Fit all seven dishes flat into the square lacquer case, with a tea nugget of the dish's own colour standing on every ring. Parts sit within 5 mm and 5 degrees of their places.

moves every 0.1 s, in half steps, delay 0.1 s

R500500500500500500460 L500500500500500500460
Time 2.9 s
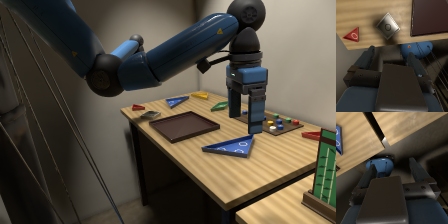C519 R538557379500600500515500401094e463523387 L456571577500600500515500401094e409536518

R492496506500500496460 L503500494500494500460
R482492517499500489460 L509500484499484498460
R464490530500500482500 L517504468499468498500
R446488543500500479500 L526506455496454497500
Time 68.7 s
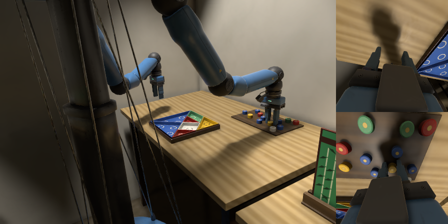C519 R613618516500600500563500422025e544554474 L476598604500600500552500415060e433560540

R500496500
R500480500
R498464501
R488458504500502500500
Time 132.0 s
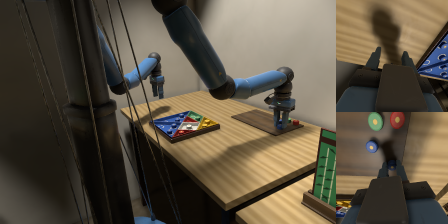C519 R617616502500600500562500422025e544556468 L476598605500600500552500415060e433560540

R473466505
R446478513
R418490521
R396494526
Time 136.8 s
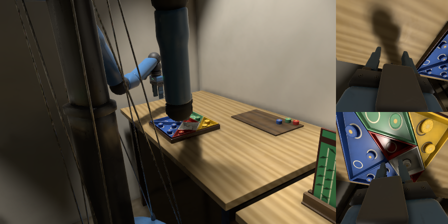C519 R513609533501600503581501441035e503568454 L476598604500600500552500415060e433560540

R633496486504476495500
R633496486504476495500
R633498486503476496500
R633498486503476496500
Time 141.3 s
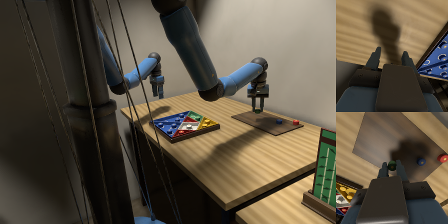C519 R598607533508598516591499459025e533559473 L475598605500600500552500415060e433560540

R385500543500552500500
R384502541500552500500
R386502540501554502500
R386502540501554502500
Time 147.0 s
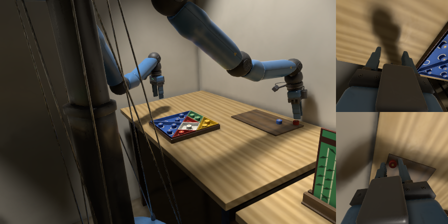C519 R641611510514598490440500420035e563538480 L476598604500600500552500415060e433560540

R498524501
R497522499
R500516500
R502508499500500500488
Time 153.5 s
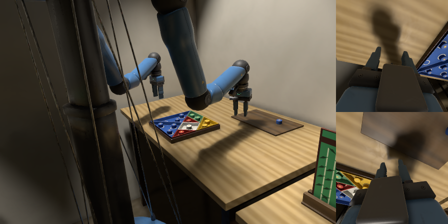C519 R582609526503600506588501453035e524564468 L476598604500600500552500415060e433560540

R623506471494466501500
R619508473496468500500
R603506477495472498500
R582504479495478498500
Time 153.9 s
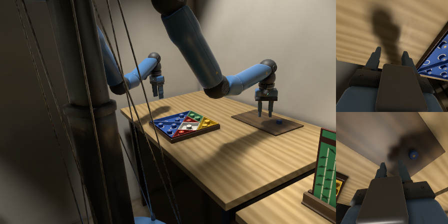C519 R609611520500600503597501477035e543555475 L476598605500600500552500415060e433560540

R552502488497486499500
R527500495499492498500
R511500499
R504498500
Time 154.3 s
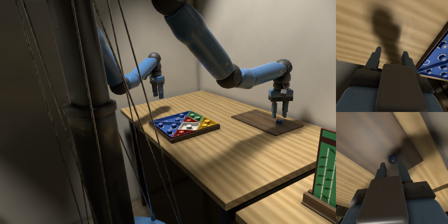C519 R622611517500600500599500488035e553548477 L476598604500600500552500415060e433560540

hold
hold
R498512501
R498524501
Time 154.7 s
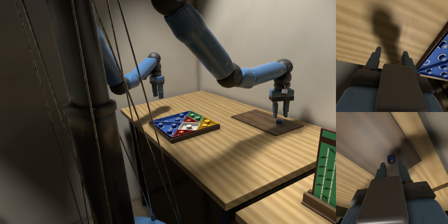C519 R623611516500600500599500489035e553547477 L476598604500600500552500415060e433560540

R498526501
R500520500
R500514500
R500508500500500500488
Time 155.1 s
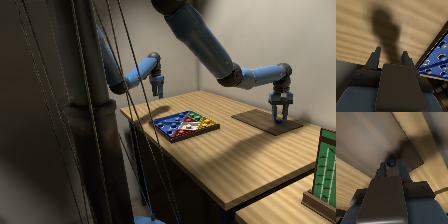C519 R622616517500600500599500489035e553547477 L476598605500600500552500415060e433560540

R500504500
hold
hold
hold
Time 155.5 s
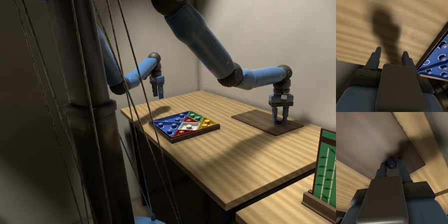C519 R622618517500600500599500489035e554547478 L476598605500600500552500415060e433560540

hold
R500496500
R500480500
R498462501
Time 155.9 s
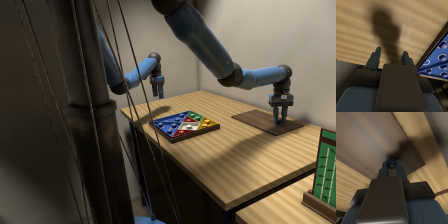C519 R622617517500600500599500489025e554547478 L476598605500600500552500415060e433560540

R488460502
R473466505
R446478513
R418490521
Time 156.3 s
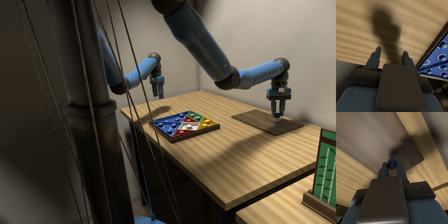C519 R618609518500600500599500489025e551549477 L476598604500600500552500415060e433560540

R397496528500498500500
R386494529
R383494528
R384496530
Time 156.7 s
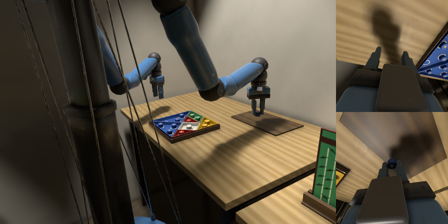C519 R595608524501600500599499490025e535558474 L476598605500600500552500415060e433560540

R384498530499498503500
R384498530
R384498530501498502500
R383498531
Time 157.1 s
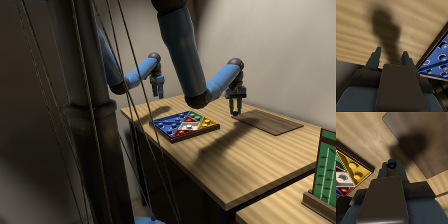C519 R570607530500600500600499491025e521564470 L476598605500600500552500415060e433560540

R383498531
R384500530
R384502530501498502500
R383504531
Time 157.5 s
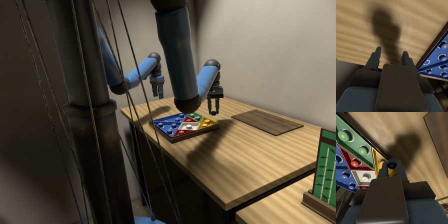C519 R544607536501600500600499491025e512566466 L476598604500600500552500415060e433560540

R383504531
R383504531500498500500
R383504531
R384506532499498503500
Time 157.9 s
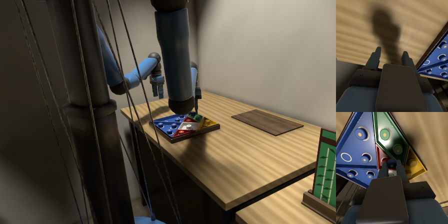C519 R519608543501600500600499493025e506567466 L476598604500600500552500415060e433560540

R384506532
R387506531
R400506526
R421504522501498502500
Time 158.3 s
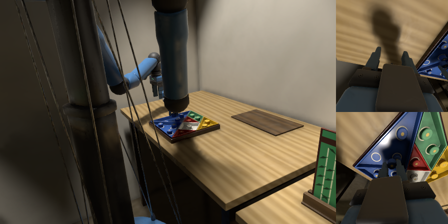C519 R494609549501600499600499493025e501566470 L476598605500600500552500415060e433560540

R449502516
R472500508
R488500504
R496500502
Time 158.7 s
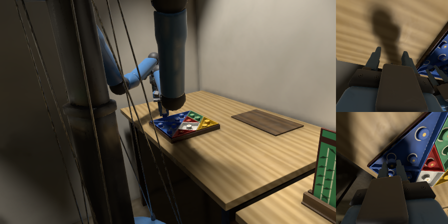C519 R484609552500600500600500494025e498565474 L475598605500600500552500415060e433560540

hold
hold
R500514500
R501528502
R501530502
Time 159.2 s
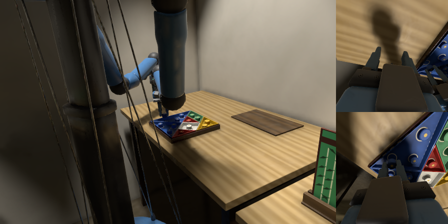C519 R484611552500600500600500494025e498565474 L476598605500600500552500415060e433560540

R500526500
R499518498
R500510500502500499504
hold
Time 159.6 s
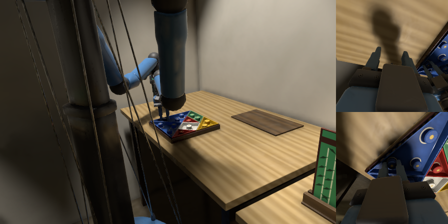C519 R484616552500600500600500494025e498565474 L476598605500600500552500415060e433560540

R499498498
R500480500
R502464499
R511468499500504500500
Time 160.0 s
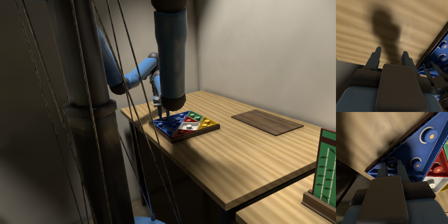C519 R484615552500600500600500494029e498565473 L476598604500600500552500415060e433560540

R524478499500508500531
R554480499500516500500
R582476497500524500500
R600474497500530500500
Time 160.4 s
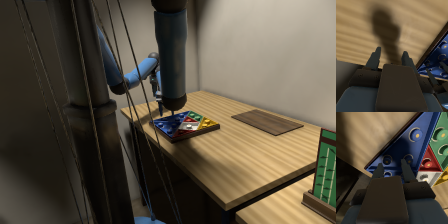C519 R490609552500600501599500488057e500565473 L475598605500600500552500415060e433560540

R611474495500534500500
R615474495500536500500
R617476494499536498500
R615480495499536498500
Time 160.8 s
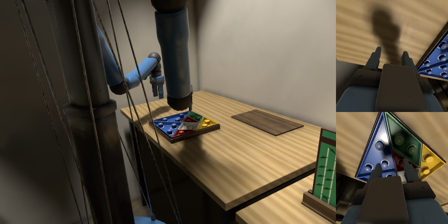C519 R514604551499600501593501463060e505565474 L476598604500600500552500415060e433560540

R617484494500536500500
R618486496500534500500
R615488495499534498500
R600490497499530498500
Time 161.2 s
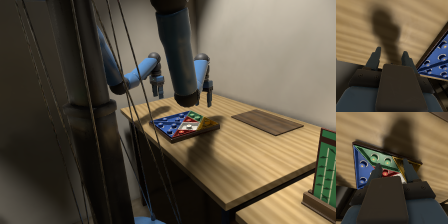C519 R540600550499600500580501440060e513563477 L476598605500600500552500415060e433560540

R578494497499524498500
R549496499499516498500
R527496499501508497500
R511498499
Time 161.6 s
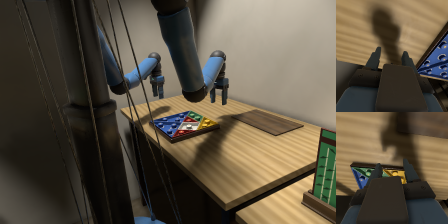C519 R557598549499600500567500426060e520560481 L476598605500600500552500415060e433560540

R502498499500502500500
hold
hold
R484508488500510500469
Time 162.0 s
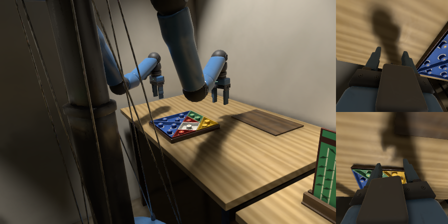C519 R559598549500600500566500425060e521560482 L476598604500600500552500415060e433560540

R465516473500522500500
R444530455500538500500
R431540444500548500500
R434544444500546500500
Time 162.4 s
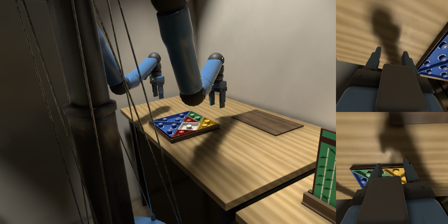C519 R552602544500600500552500415060e516563475 L476598605500600500552500415060e433560540

R447542456500538500500
R464532471500526500500
R481518485500514500500
R493506495
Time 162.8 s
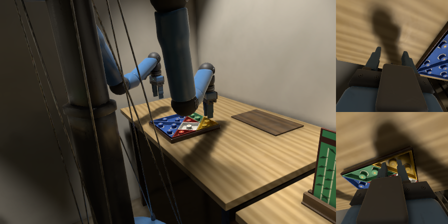C519 R540611534501600500526500403029e508567462 L475598604500600500552500415060e433560540

hold
R500500500
hold
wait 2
R498508501
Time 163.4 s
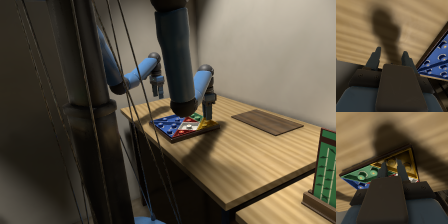C519 R539612533501600500524500403029e508567461 L476598604500600500552500415060e433560540

R496518502
R498520501
R500518500501502502500
R500512500
